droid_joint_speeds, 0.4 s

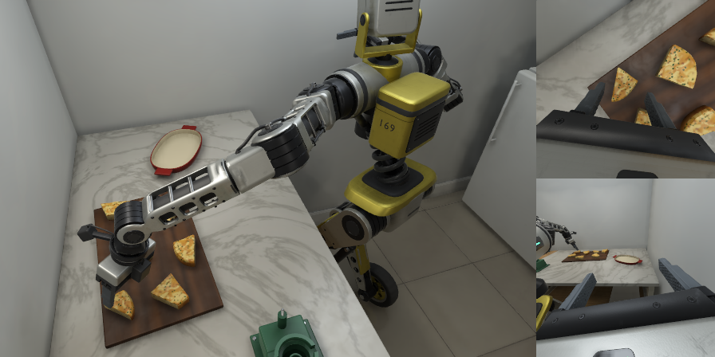R joints -10 48 35 134 -51 66 -51, 314 -199 289, 31 95 -7, 94 -30 17, 110. L joints 66 126 -100 68 -58 51 -43, 49 777 78, 21 24 -95, 43 -89 -13, 70. Torso joints 356. Base. Camera -504 843 760, 59 -50 -64, -64 -77 0

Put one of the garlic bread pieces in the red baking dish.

[0.00, 0.00, 0.00, 0.00, 0.00, 0.00, 0.00, 0.00, -0.14, -0.54, 0.04, -0.75, 0.08, 0.61, -0.07, 0.49, 0.000, 0.000, 0.000, 0.000]
